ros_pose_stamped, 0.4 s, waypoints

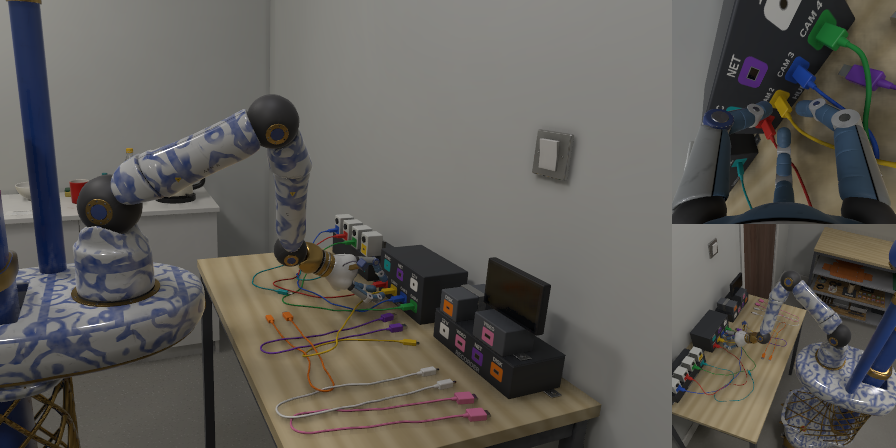R 643 22 49, 89 -1 -46, -46 -1 -89, 32, tips 0 -24 146, 21 12 147, -21 12 146. Base. Camera 59 -1051 547, 38 88 -27, 92 -39 4
pose: {position: {x: 0.6432, y: 0.0223, z: 0.0488}, orientation: {x: -0.604, y: 0.604, z: -0.373, w: 0.363}}
gripper: {position: 0.0321}
thumb: {thumb_x: 0.0000, thumb_y: -0.0238, thumb_z: 0.1463}
index: {index_x: 0.0213, index_y: 0.0117, index_z: 0.1467}
middle: {middle_x: -0.0208, middle_y: 0.0121, middle_z: 0.1463}
base: {forward: 0.0000, left: 0.0000, turn_left: 0.000}

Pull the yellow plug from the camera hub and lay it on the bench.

pose: {position: {x: 0.6567, y: 0.0234, z: 0.0421}, orientation: {x: -0.607, y: 0.604, z: -0.373, w: 0.357}}
thumb: {thumb_x: 0.0000, thumb_y: -0.0234, thumb_z: 0.1463}
index: {index_x: 0.0207, index_y: 0.0115, index_z: 0.1470}
middle: {middle_x: -0.0212, middle_y: 0.0115, middle_z: 0.1464}
base: {forward: 0.0002, left: 0.0000, turn_left: 0.000}
